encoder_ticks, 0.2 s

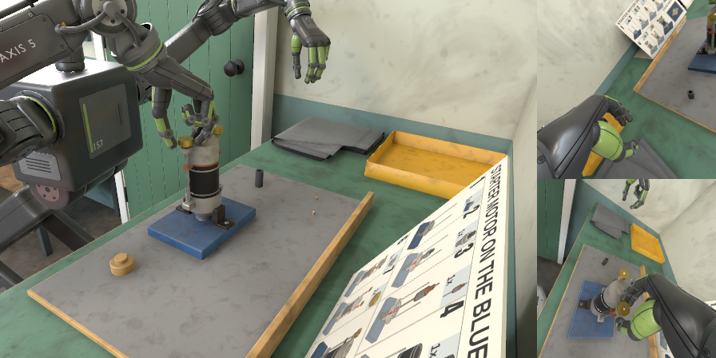R joints 131 61 -96 103 121 -78 -5, 411 -217 205, -1 0 -100, 60 80 -1, 27, tips 15 26 124, 24 68 125, 6 68 125, -10 40 63, -21 39 57. L joints -41 138 62 77 129 -69 -10, 529 210 239, 0 0 -100, -76 65 0, 33, tips 15 -23 125, 24 -70 125, 6 -71 125, -10 -40 66, -22 -39 59. Torso joints 255. Base. Camera 678 -728 427, -21 87 -46, 96 26 5
3540,2747,958,3224,3430,1160,1988,27,15,26,124,24,68,125,6,68,125,-10,40,63,-21,39,57,1584,3623,2758,2919,3513,1259,1931,33,15,-23,125,24,-70,125,6,-71,125,-10,-40,66,-22,-39,59,255,0,0,2048

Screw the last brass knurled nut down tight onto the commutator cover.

3456,2709,1017,3119,3551,1077,1687,28,15,26,124,24,68,125,6,69,125,-10,40,65,-21,39,58,1584,3623,2758,2918,3513,1259,1930,32,15,-23,125,24,-70,125,6,-71,126,-10,-41,65,-21,-39,59,255,0,0,2048
